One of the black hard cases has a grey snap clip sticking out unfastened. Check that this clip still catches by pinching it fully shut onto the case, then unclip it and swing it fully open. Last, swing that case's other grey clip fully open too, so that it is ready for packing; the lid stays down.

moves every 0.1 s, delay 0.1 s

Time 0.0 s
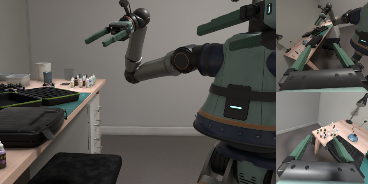C510 R466501478436540435427492568080e498535558 L538499388447522582583532545080e620532360

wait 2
R500501499
R499501498
R498502497500499499500
R498503497501499498500e497501497
R497505496501498498500e497502495
R496506494501498498500e497502496
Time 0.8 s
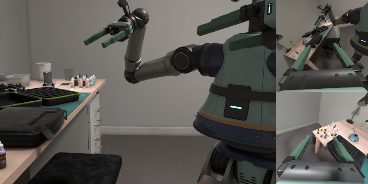C510 R465502477437542435426493567080e497535558 L538499388447522582583532545080e620532360

R496507493501498497500e496501495
R496507492501498497500e496500494
R496508490502498497500e495501495
R495509489502497497500e495501493
R495510488502497497500e495502493
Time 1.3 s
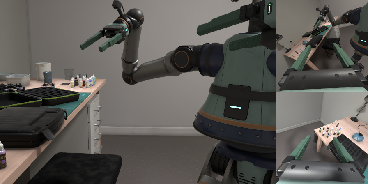C510 R463506473442547433423495563080e494536554 L538499388447522582583532545080e620532360

R495512487503496497500e494502492
R495513486503496496500e493501490
R495513485503496496500e494500492
R496514484504496497500e494500492
R496516484505496497500e493500490
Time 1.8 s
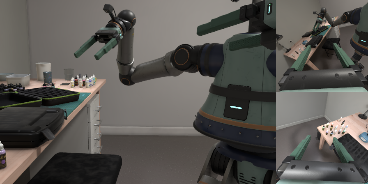C510 R460512466450554432419497558080e492536551 L538499388447522582583532545080e620532360

R495516483505496497500e492499489
R496518482505496497500e493498490
R496518482506496497500e492498489
R496519483507496498500e492497488
R497520483508495498500e492496488
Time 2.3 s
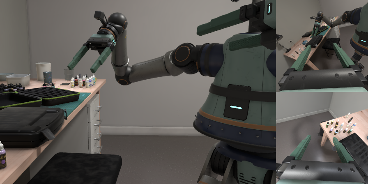C510 R458522457458563435414496552080e488535545 L538499388447522582583532545080e620532360

R497521484508495498500e493495489
R496522485508496499500e493494488
R496522486508497500500e494494491
R496522487509497500500e494493491
R495522489510497500500e493491489
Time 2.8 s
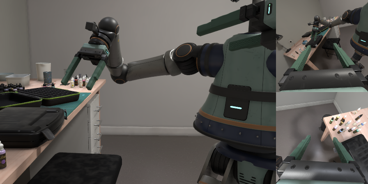C510 R455534447465575444410490543080e483531538 L538499388447522582583532545080e620532360

R494523492510497501500e494489490
R493523495510497501500e495490491
R492522497510498502500e496490493
R491521499511498502500e495488491
R490520501511499502500e496489494
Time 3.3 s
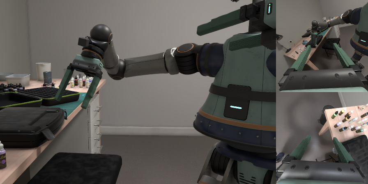C510 R452545444466583456409482537080e480527534 L538499388447522582583532545080e620532360

R488519504511499503500e497490495
R487518507511499503500e497488495
R487517509511500503500e497488495
R486515510510501503500e498489497
R485514512510500504500e498488496
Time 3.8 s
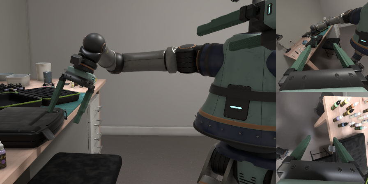C510 R445556447462589474410470531080e478521530 L538499388447522582583532545080e620533360

R484512514510500504500e499490498
R484510515510501503500e499490497 Le501500500
R485509516509502503500e499490498
R485508516508502504500e500490499 Le501500500
R486506517508502504500e500491499
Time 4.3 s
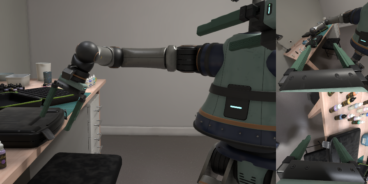C510 R436563455456589493413459525080e478514529 L538499388447522582583532545080e621532360

R486504517508502503500e501491500
R487503515507501502500e500492499
R488502514506501502500e500495499
R490502514505502502500e500495499
R491502513505501502500e501495502
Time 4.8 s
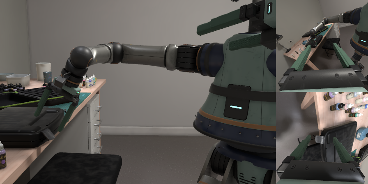C510 R429565464451587506415451522080e478510529 L538499388447522582583532545080e621532360

R492501511504501502500e501495502
R493500509503501502500e500496499
R495500506502501501500e500497499
R497500504502501501500e500498499
Re500498499
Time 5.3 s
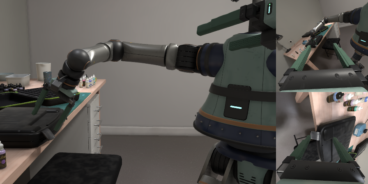C510 R425565469449585512417448520080e478508529 L538499388447522582583532545080e620532360

R500500501
hold
hold
R500500500
R499501500
R497506501
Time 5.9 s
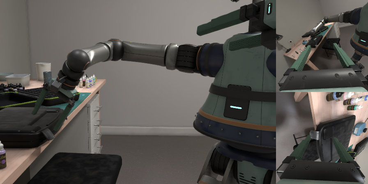C510 R425565469449585513418447520080e478508529 L538499388447522582583532545080e620532360

R495511503500499500500
R492516504
R490517504
R491515503
R491512503
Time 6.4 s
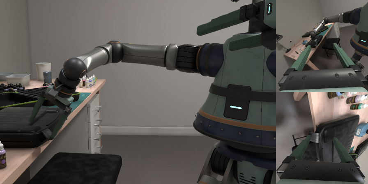C510 R421573471449585512417447520080e478510528 L538499388447522582583532545080e620532360

R492511502
R494510502
R497509501500499500500
R499508500
R499509500
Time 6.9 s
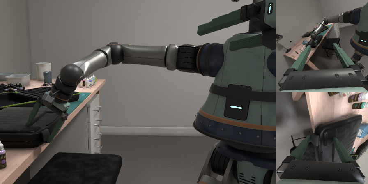C510 R418577472447584512418446519080e478512528 L539499388447522582583532545080e620532360

hold
hold
R499516501500500498486
R498522501500500499500
R498526502501500499500
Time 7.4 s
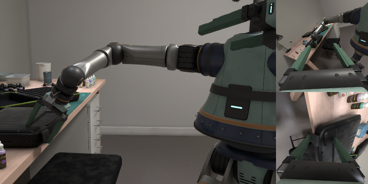C510 R418577471445583512420444520079e478512528 L539499388447522582583532545080e620532360

R499529501
R499530501
hold
hold
hold
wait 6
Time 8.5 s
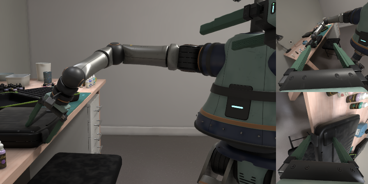C510 R417577471444582513420443520077e477512527 L540498388447522582583532545080e621532360

hold
hold
hold
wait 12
R499530502
hold
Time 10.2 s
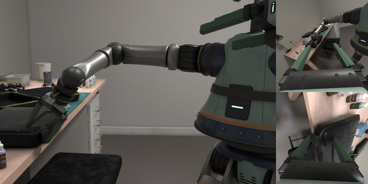C510 R417577471444582513420443520077e477512527 L540498388447522582583532545080e620532360

hold
hold
hold
hold
hold
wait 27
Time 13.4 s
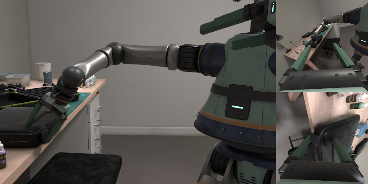C510 R417577471444582512420443520076e477512527 L540498388447522582583532545080e620532360

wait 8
R500517502500499498510
R501505501500500500500
R503496500500502500500
R505489500498505499500
R507486498495511500500
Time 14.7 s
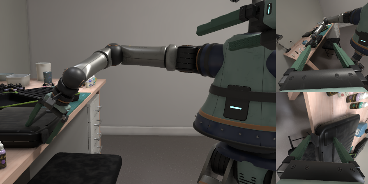C510 R418576471444582514421443522080e478512528 L538499388447522582583532545080e620532360

R508490498494516501500
R507493498494517501500
R507494498494518501500e498496490
R506496499493518501500e498495490
R505498498493518501500
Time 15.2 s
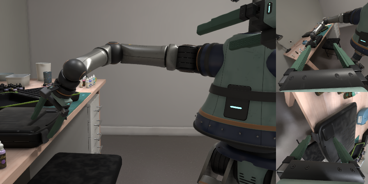C510 R422571471448583520431445547080e477510525 L538499388447522582583532545080e620532360

R505499499493518501500
R506500499493518501500
R506501499493518501500
R505502499493518501500
R504502499493517501500
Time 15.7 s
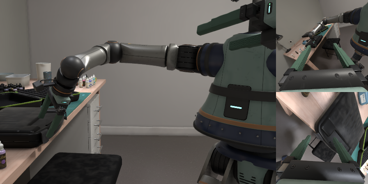C510 R425570470455585526456453576080e476510520 L538499388447522582583532545080e620532360

R504502499493517501500
R504503499492517501500
R504504499491517501500
R504506500491517500500
R503506499490516500500
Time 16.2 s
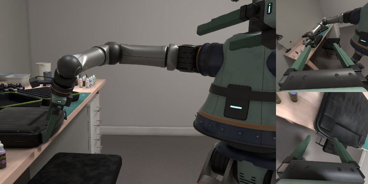C510 R427571469461588526481464592080e476511519 L538499388447522582583532545080e620532360

R502507499489516499500
R502509500489515498500
R501510500488514496500
R499511500487512495500
R497513501487511492500
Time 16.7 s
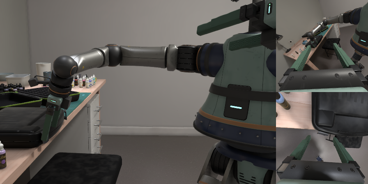C510 R428575469471594518509484598080e476513522 L538499388447522582583532545080e620532360

R496513501488509490500
R495510501492506491500
R496507500495503493500
R498504499497501497500
hold
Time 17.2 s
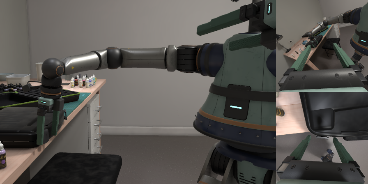C510 R426581469488599503522500597080e477516524 L538499388447522582583532545080e620532360

R500500501500500500500
hold
R499500500500500499460
R496502501500500496460
R492504502499500494460
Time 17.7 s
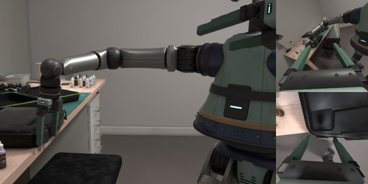C510 R425581469489599502523500597074e476516522 L538499388447522582583532545080e620532360

R491504502498499493460
R494502502498499493460
R496501501499500495460
R498500500500500499460
R500500500500500500490
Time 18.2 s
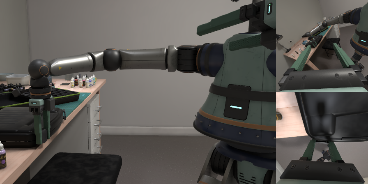C510 R422582470500600500522500598038e476517517 L538499388447522582583532545080e621532360

R501500500500500499490
R504500500499500494490
R509499499498500488500
R512499498497500484500
R510499497497500485500
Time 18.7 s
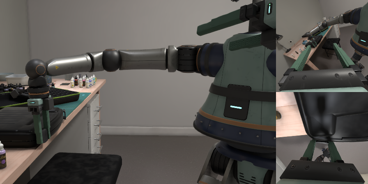C510 R424582470511599497522501598038e475518512 L538499388447522582583532545080e621532360

R507499498499500491500
hold
hold
hold
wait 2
R500500500502500504522
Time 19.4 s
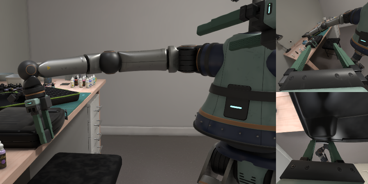C510 R427582469522597494522501598038e475519508 L538499388447522582583532545080e621532360

R500499500503500508500
R500499501504500512500
R500499501504500515500
R500499500504500516500e503491526
R500498500504500517500
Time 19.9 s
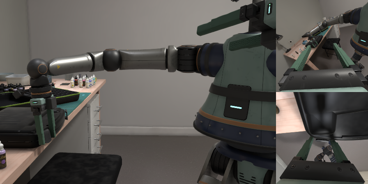C510 R427581469502600500522500598060e476516521 L538499388447522582583532545080e620532360

R500498500504500517500
R500499500503500518500
R500499500503500517500
R499499500504500517500
R499498500504500517500
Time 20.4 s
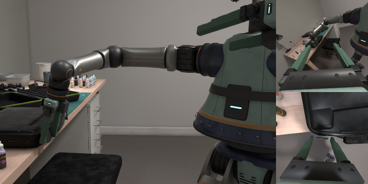C510 R427581469472596506522500598060e477515528 L538499388447522582583532545080e620532360

R499499501504500517500
R499499501504500518500
R498499500504500518500
R498498500504500517500
R498498500504500517500
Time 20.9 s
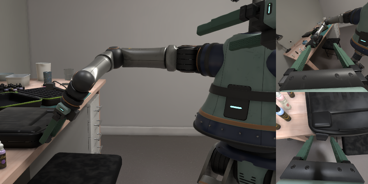C510 R426580470440579513522500598060e478516529 L538499388447522582583532545080e620532360

R498499500504500517500
R497499501504500518500
R497498501504500518500
R498498500504500517500
R498499500503500513500
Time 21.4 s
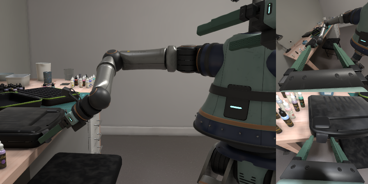C510 R425579470418554519522500598060e477520524 L538499388447522582583532545080e620532360

R498499500502500509500e499503493
R499500500501500505500
hold
hold
R500500501
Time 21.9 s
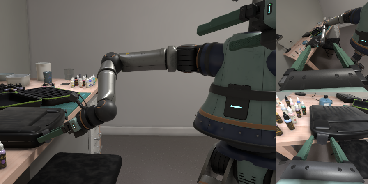C510 R424579470412544520522500598060e477521522 L538499388447522582583532545080e621532360

hold
hold
R499501501500500500460
R497502501500500500460
R497502501500501500460
R498502501500501499460
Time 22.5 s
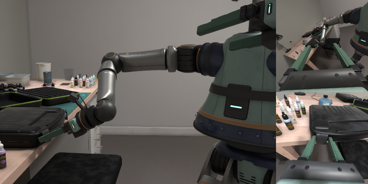C510 R423579470412544520522500598040e477521522 L538499388447522582583532545080e621532360

R499501501499500496490
R500501501498500492490
R501501500497500487490
R502501500496500483490
R502500500496500481500
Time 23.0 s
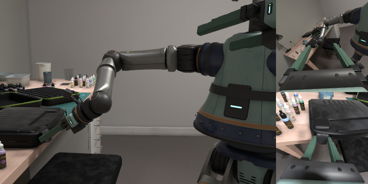C510 R424579470420557518523500597037e477520524 L538499388447522582583532545080e621532360

R502500500496500481500
R503500500496500482500
R503500499496500482500
R503499499496500481500
R503499499496500481500
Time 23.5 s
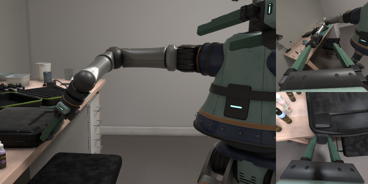C510 R425578470445583512523500597037e478516529 L538499388447522582583532545080e621532360

R503499499496500482500e499493497 Le500501500
R503499499496499482500
R503498499496499481500
R503498499496500481500
R502498500497500482500
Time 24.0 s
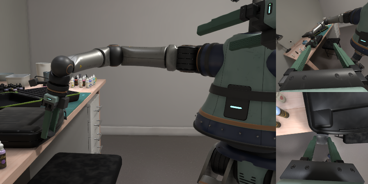C510 R427577469478597504523501597037e477513527 L538499388447522582583532545080e620532360

R502498500497500482500
R502498500497500482500
R501498500497500482500
R501500500498500486500
R501501500499500490500
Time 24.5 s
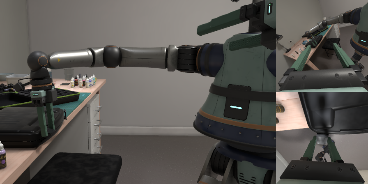C510 R427576469513599497523500597037e475514515 L538499388447522582583532545080e620532360

R502501500499499493500
R501501499498499497500
hold
hold
R501501499498499499540
R501501499498499499540
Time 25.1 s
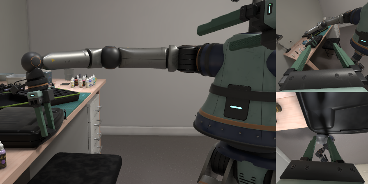C510 R428576469518598497523499597039e475515512 L538499388447522582583532545080e620532360

R500501500498499499540
R500500501499500499532
hold
hold
hold
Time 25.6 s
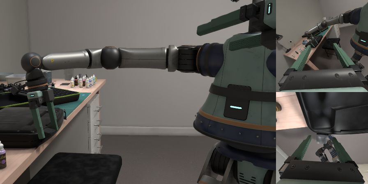C510 R428576469519598496523500597080e475515512 L538499388447522582583532545080e620532360

hold
R500496502500499501500
R502489505501499502500
R504485515501498504500
R505484531501495505500
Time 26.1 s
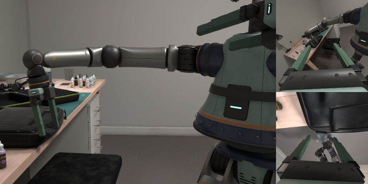C510 R429572472516599497521500598080e476513518 L538499388447522582583532545080e620532360

R505487543501492505500
R505492547500492504500
R504497549500492504500
R502501549501492504500
R501503549501493504500
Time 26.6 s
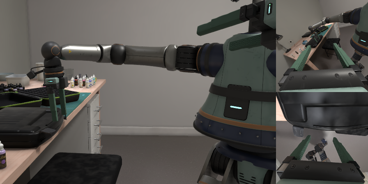C510 R431568498507600500506500600080e483513542 L538499388447522582583532545080e620532360

R500505548500493504500
R498507549500492504500
R497510549500492505500
R496512547500492505500
R494515547499491505500
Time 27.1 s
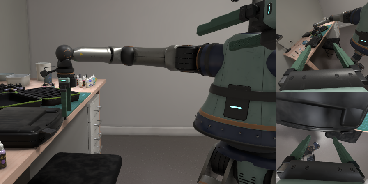C510 R430573524498600500492500600080e494515558 L538499388447522582583532545080e620532360

R491517542499490505500
R490517534499491506500
R490515523500492505500
R492512515500494504500
R495507507
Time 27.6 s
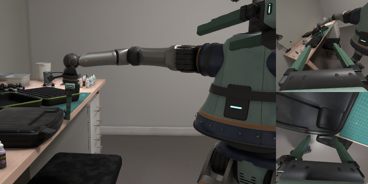C510 R426581540490599498477500597080e499516564 L538499388447522582583532545080e620532360

R498503503500499501500
hold
hold
hold
R495501499500500497460
R490502498501500493460
